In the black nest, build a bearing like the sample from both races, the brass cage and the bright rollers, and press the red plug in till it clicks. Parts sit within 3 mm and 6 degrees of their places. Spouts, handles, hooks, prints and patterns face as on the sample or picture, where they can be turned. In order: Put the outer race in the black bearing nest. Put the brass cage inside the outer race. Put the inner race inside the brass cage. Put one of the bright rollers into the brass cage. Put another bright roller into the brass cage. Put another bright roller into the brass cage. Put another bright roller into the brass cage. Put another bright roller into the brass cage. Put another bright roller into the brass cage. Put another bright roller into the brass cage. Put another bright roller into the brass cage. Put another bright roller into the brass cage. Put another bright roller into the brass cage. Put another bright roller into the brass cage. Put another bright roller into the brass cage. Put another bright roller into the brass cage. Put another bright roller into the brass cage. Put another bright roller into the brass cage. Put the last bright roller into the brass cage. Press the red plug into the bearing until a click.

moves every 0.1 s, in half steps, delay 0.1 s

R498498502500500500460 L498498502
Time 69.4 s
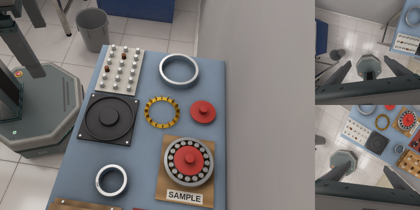C560 R443592332500600500523500403128e393553270 L456594444500600500523500403128e426530524

R503502505500504500460 L496498511
R515508509500512500460 L491498525
R536522517500524500474e524484511 L489498537
R558536527500536500500e543476520 L488498545
R579550537500544500500e558472527 L489498537
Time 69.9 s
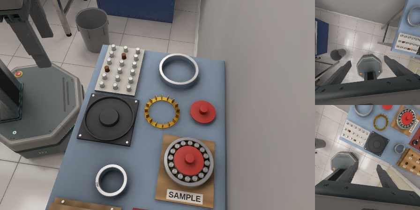C560 R446594333500600500517500401072e394551271 L456594447500600500523500403128e425530527

R592560541500546498500
R598564544500548498500
R600566545500548498500e583474548
R600566545500548498500
R601566545500548498500
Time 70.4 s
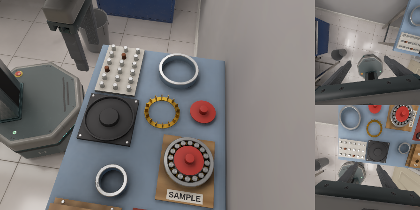C560 R466607342499600500481500402072e408544278 L455594451500600500523500403128e423530530

R601566545501548496500
R601564545501548496500
R601564545499548496500e586490573
R601564545498548498500e587494579
R601564545500550498500e586502583
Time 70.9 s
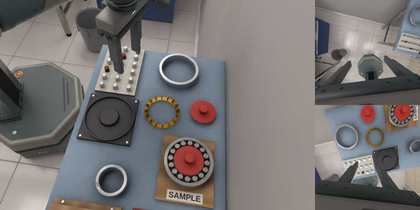C560 R488621351499600500449499414072e426542291 L455594452500600500523500403128e423530530

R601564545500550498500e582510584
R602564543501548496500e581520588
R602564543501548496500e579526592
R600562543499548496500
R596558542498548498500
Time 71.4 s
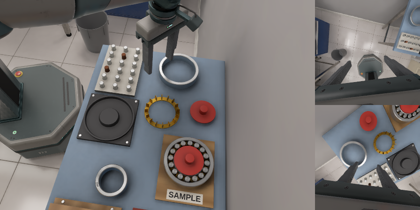C560 R509636360499600500423499437072e443543308 L455594452500600500523500403128e423530530

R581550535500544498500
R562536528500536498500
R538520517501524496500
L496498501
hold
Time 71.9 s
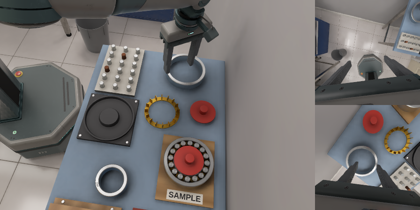C560 R523645366499600500409499459072e453550324 L455594452500600500523500403128e423530530

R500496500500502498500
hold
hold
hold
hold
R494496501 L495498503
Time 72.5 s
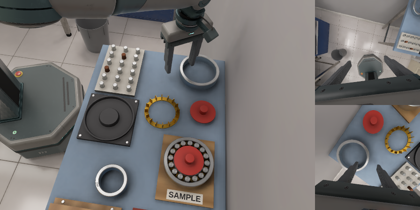C560 R524645366500600500408500460072e454550324 L455594452500600500523500403128e423530530

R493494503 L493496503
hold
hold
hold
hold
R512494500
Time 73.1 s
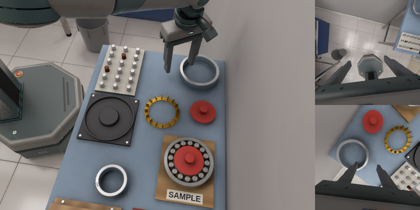C560 R523645366500600500408500460072e453550324 L454593452500600500523500403128e423530531

R530492502
R561492501
R583494503
R582498505
R564504504
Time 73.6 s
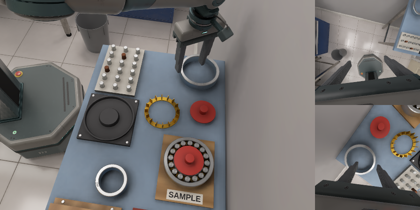C560 R532644366500600501408500460072e457553331 L454593452500600500523500403128e423530531

R536504503
R514500501498500498500
hold
hold
hold
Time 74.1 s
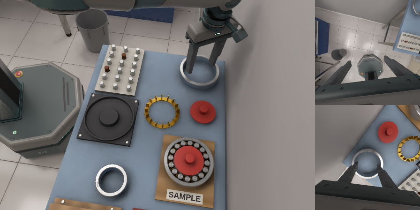C560 R541645367500600500408500460072e461558341 L454593452500600500523500403128e423530531

hold
R498506502
R498514502
R498524502
R498528502
R498526502
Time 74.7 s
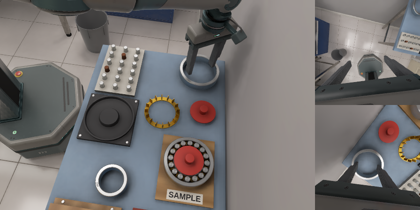C560 R541647367500600500408500460072e461559341 L454593452500600500523500403128e423530531

R498518502
R496508501
R496502501500500500516
hold
hold
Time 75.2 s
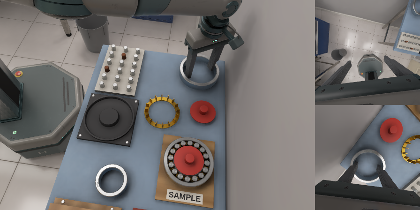C560 R541651367500600500408500460084e461562342 L454593452500600500523500403128e423530531

hold
R496494501500500500507
R494482499
R487464495
R467436482e483450458
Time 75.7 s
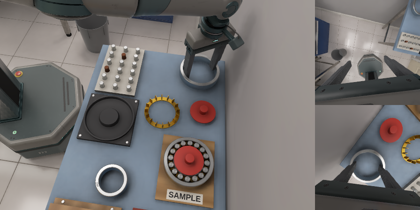C560 R541651367500600500408500460087e461562342 L454593452500600500523500403128e423530531

R443414467
R414424449
R392448437
R381474429
R377488426
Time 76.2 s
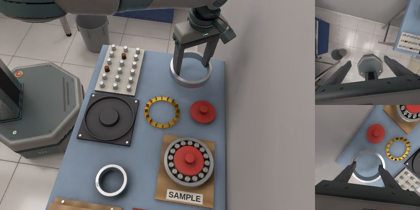C560 R529640359500600500408500460087e453549324 L454593452500600500523500403128e423530531

R377492426e415502378
R375492428e410512384
R375490426e406516391
R375492426e404518401
R375498426
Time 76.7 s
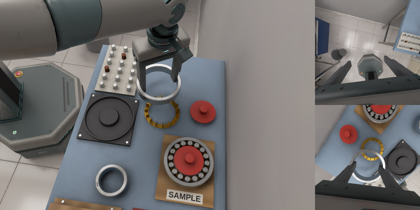C560 R504639343501600500408500460087e435549298 L454593452500600500523500403128e423530531

R377506428e396546412
R381516429
R390524433
R411524445
R436518464
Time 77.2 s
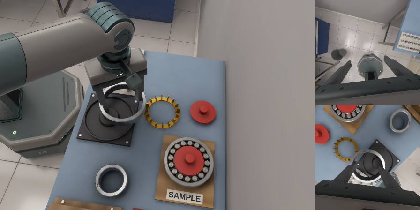C560 R482641329500600500408500460087e412557279 L454593452500600500523500403128e423530531

R463508481
hold
hold
hold
hold
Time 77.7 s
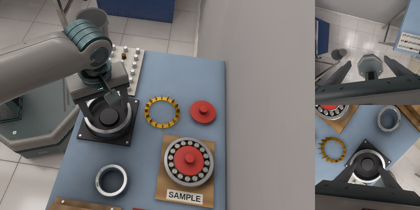C560 R472645323500600500408500460087e404561274 L455593452500600500523500403128e423530531

R496500501
R496510501
R496518501
R498516502
R498508502
hold
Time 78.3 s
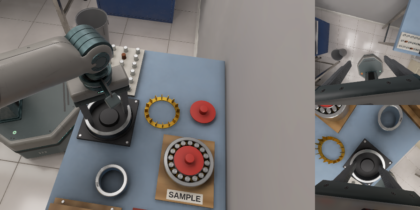C560 R472649323500600500408500460087e404561274 L454593452500600500523500403128e423530531

hold
hold
R498498502500500500490
R498498502500500500490
R498498502500500500490
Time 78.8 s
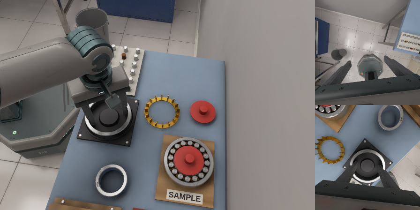C560 R472649323500600500408500460077e404561274 L454593452500600500523500403128e423530531

R498498502500500500489
hold
hold
R498494502
R498480502498502498500
R500460502498504498500
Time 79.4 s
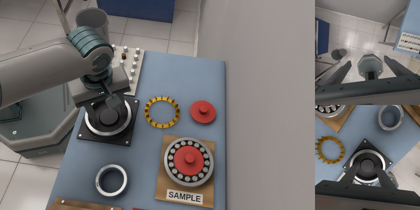C560 R472649323500600500408500460066e404561274 L454593452500600500523500403128e423530531

R509446504500508500500
R527444507500512500482
R559458511500514500500e555472531
R590476517500514500500e583468548
R614490519500514500500e600462563
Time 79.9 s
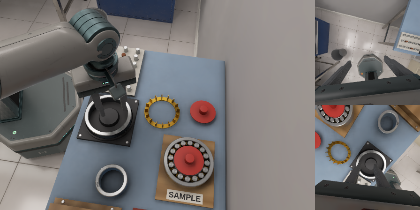C560 R476641323500600500406500466048e407559276 L454593452500600500523500403128e423530531

R626498521500514500500e605470572
R626508521498514498500
R618520520498512498500
R592532517498510498500
R565534512500508498500
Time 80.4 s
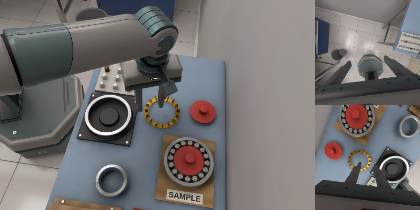C560 R503642328499600500403499476048e427553290 L454593452500600500523500403128e423530531

R535524507
R514512503
hold
hold
hold
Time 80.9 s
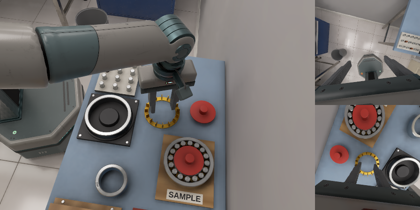C560 R510646329500600500402500479048e434555296 L454593452500600500523500403128e423530531

R498498502
R497504504
R497514506
R497520506
R499522504
R500516502
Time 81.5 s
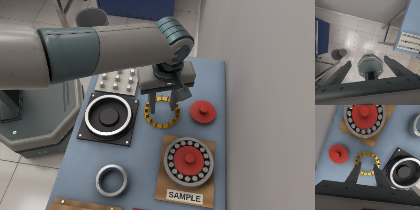C560 R510648329500600500402500479048e434556296 L454593452500600500523500403128e423530531

hold
R498502502500500500515
hold
hold
hold
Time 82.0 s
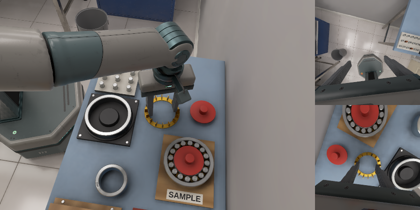C560 R510651329500600500402500479062e435557297 L454593452500600500523500403128e423530531

R496488501
R492472501
R478448498
R456426496500498500500
R430424491500496500500e449472456
R407442485
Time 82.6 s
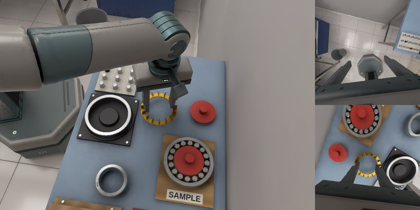C560 R506643329500600500402500478061e432555294 L454593452500600500523500403128e423530531

R389468482500496500500
R381490482
R383504483500496500500
R387512483
R401514486
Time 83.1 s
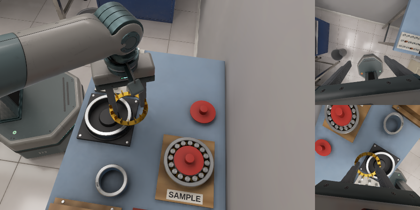C560 R484638325501600500403501476061e415555280 L454593452500600500523500403128e423530531

R425510490500498502500
R450506495
hold
hold
hold
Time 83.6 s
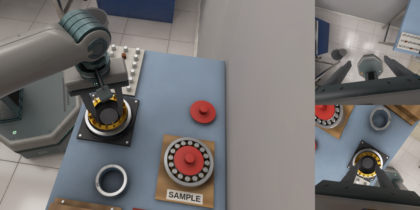C560 R472641323500600500403500475061e403560274 L454593452500600500523500403128e423530531

hold
hold
R498506500
R498516500
R498528500
R496534501
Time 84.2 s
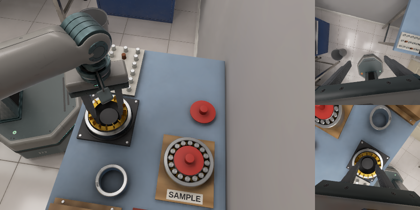C560 R472642323500600500403500475061e403560274 L454593452500600500523500403128e423530531

R496532501
R498526502
R498516502
hold
hold
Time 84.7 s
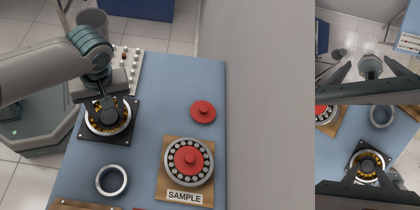C560 R472649323500600500403500475061e404561274 L454593452500600500523500403128e423530531

hold
R498498502500500500493
hold
R498498502
hold
R498490502
R498476502500504498500
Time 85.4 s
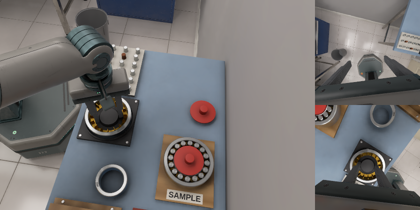C560 R472649323500600500403500475054e404561274 L454593452500600500523500403128e423530531

R499462494500510498500
R499456482500516500500
R501462460500522500467
R506476432500522500500
R511488406500522500500
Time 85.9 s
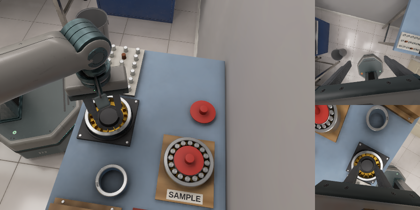C560 R472643320500600500402500482037e402561273 L454593452500600500523500403128e423530531

R512498388500522500500
R514502383498524500500
R512508380498524500500
R514510383498522500500
R513510386498522500500
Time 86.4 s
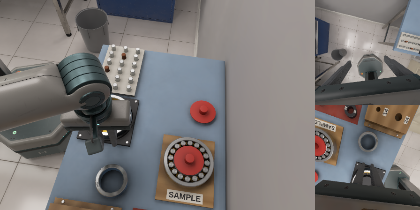C560 R475642298500600501400500499021e395564270 L454593452500600500523500403128e423530531

R512508403498520500500
R508506426498518500500
R505504452498512500500
hold
hold
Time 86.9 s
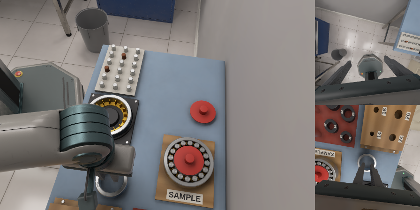C560 R478645279499600501401499513021e394564270 L454593452500600500523500403128e423530531

hold
hold
R498504502
R499510504
R499520504
R499524504
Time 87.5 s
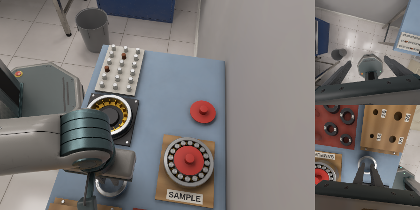C560 R478646278500600500401500513021e394564270 L454593452500600500523500403128e423530531

R498522502
R498516502
hold
R498502502500500498516
hold
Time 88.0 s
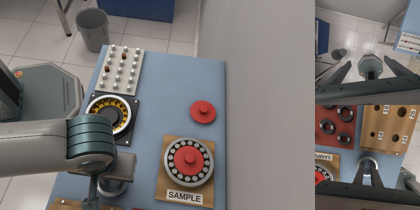C560 R478650278499600500401499513021e395565270 L454593452500600500523500403128e423530531

hold
hold
R498494502
R497480504
R496460511
R493434535
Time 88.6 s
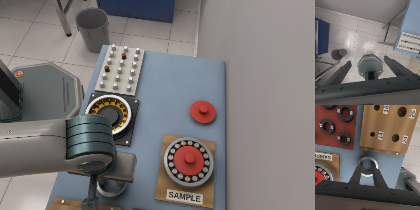C560 R478650278500600500401500513035e395565270 L454593452500600500523500403128e423530531

R488418565
R484428597
R482452619
R478478632
R479490636
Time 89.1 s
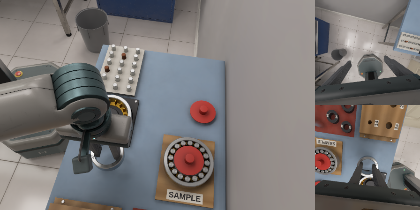C560 R476638294501600500401501513035e393564270 L454593452500600500523500403128e423530531

R477500634
R479506626
R483512603e541488520
R487514573e536490517
R492508541
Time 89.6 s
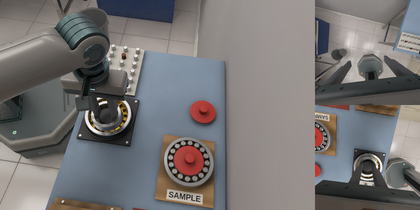C560 R472639319500600499401500513035e400563273 L454593452500600500523500403128e423530531

hold
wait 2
R498496502
hold
R498500502
R498510502
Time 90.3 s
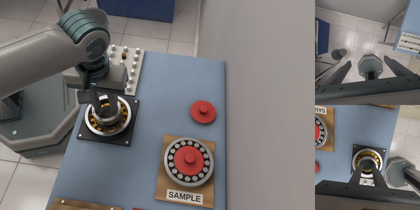C560 R472641323500600500401500513035e403562274 L454593452500600500523500403128e423530531

R498520502
R498530502
R498532502
R498528502
R498518502
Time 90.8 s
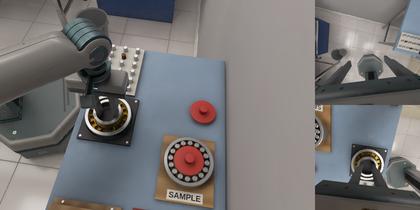C560 R472646323500600500401500513035e403563274 L454593452500600500523500403128e423530531

R496508501
hold
hold
R498498502500500500490
R498498502500500500490
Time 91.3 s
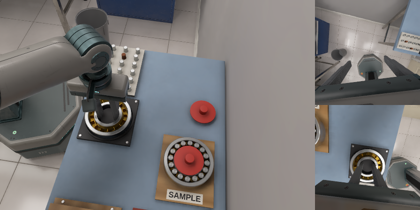C560 R472648323500600500401500513035e404563274 L454593452500600500523500403128e423530531

R498498502500500500492
hold
R498494500
R498480500
R500464502
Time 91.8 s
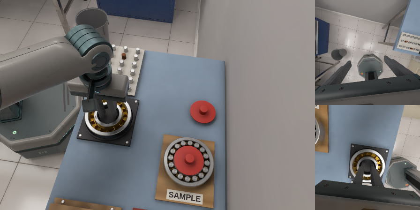C560 R472648323500600500401500513022e404563274 L454593452500600500523500403128e423530531

R503452515
R511450530
R526464558e552478528
R540482583
R551500599
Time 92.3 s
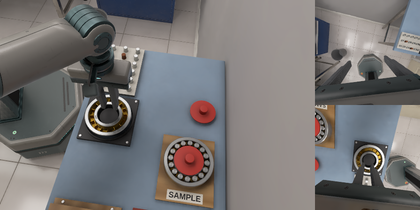C560 R475641328500600500401500513022e406561275 L454593452500600500523500403128e423530531

R552514603
R541522587
R529524562
R514516535
hold
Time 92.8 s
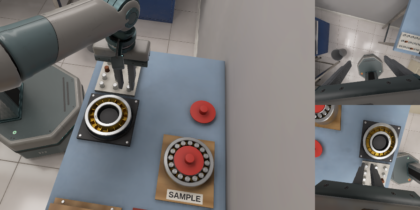C560 R484644346499600500401500513022e424558287 L454593452500600500523500403128e423530531

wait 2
R498498502
hold
R498502502
R498506502
R498512500
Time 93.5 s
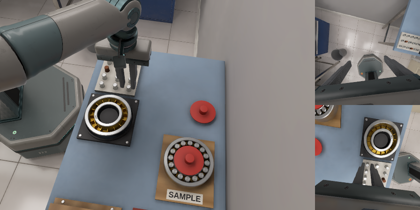C560 R484645347500600500401500513022e425559288 L454593452500600500523500403128e423530531

R498514500
R498512502
R498506502
hold
hold
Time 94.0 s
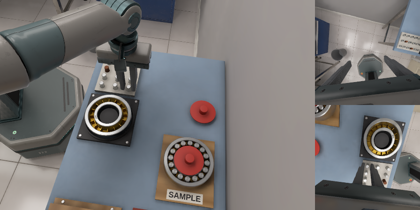C560 R484648347500600500401500513022e426560288 L454593452500600500523500403128e423530531

R498498502500500500488
hold
hold
hold
R498492502
R498482502
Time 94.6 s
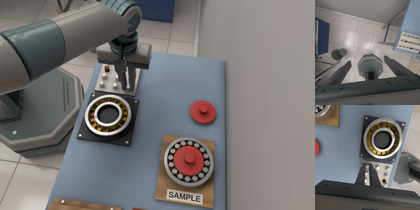C560 R484648347500600500401500513013e426560288 L454593452500600500523500403128e423530531

R492462497
R484442487e484480489
R469434468
R449440446
R430460426
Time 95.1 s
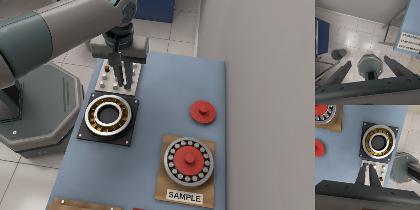C560 R482639344500600500401500513013e423557286 L454593452500600500523500403128e423530531

R420478414
R417494411
R418504414
R428512426
R445516445
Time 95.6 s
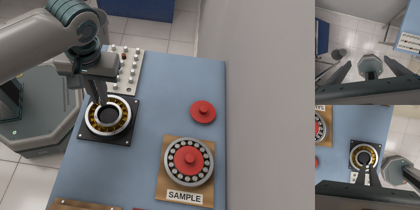C560 R466636326500600500401500513013e402561273 L454593452500600500523500403128e423530531

R464514465
hold
hold
hold
hold
R498504500
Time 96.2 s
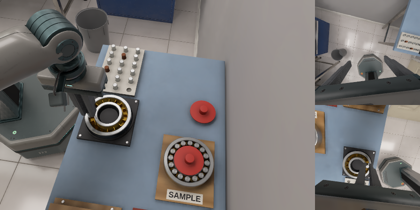C560 R460639320500600500401500513013e392564269 L454593452500600500523500403128e423530531

R498512500
R498520500
R498524502
R498522502
R498518502
